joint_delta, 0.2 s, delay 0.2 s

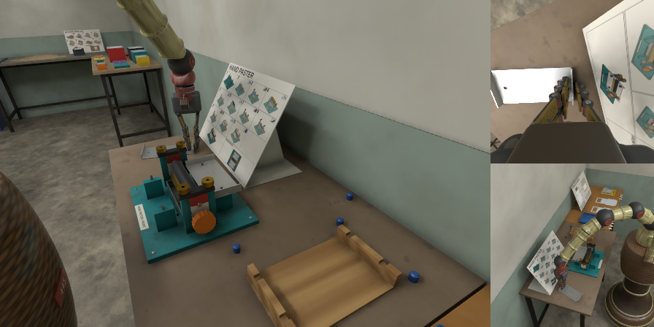R joints -47 50 28 59 0 43 -32, 524 524 23, 0 0 -100, 98 -20 0, 14. Torso joints 272. Base. Camera 388 -384 433, 30 82 -49, 93 -36 -3

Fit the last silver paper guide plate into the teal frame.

R500500501501499498500486 B500500500
